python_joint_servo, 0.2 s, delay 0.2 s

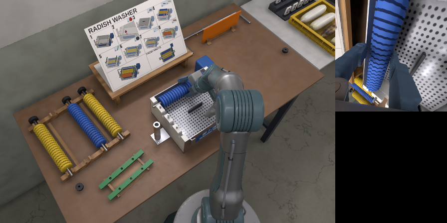R joints 26 20 115 39 31 -158, 562 -175 105, 43 15 -89, -88 -13 -45, 57. Torso joints 72. Base. Camera -61 241 1172, 46 -23 -86, -44 -90 0
arm.servo_j([0.462, 0.357, 1.999, 0.683, 0.541, -2.753])
arm.gripper.move(0.057)
torso.move(0.072)
base.move(0.000, 0.000, 0.000)

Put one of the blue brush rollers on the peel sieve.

arm.servo_j([0.481, 0.305, 2.007, 0.649, 0.582, -2.727])
